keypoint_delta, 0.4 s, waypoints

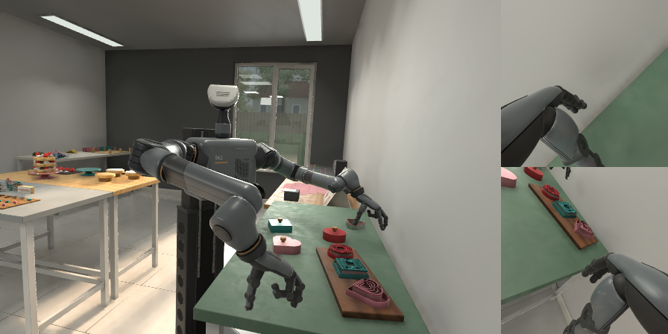R 64 376 609, -1 100 0, 95 1 30, 85, tips 17 -4 123, 28 97 125, 6 97 124, -13 40 67. L 540 389 1240, 2 100 -1, -92 2 40, 96, tips 17 11 122, 28 -100 125, 6 -105 125, -13 -40 66. Base. Camera 481, 1 13 99, 100 -5 0

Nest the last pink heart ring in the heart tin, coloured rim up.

R501500500500500500500500500t500500500i500500500m500500500r500499499 L515502616491499444509500558t500500500i500497499m500500500r500500500 B500500500
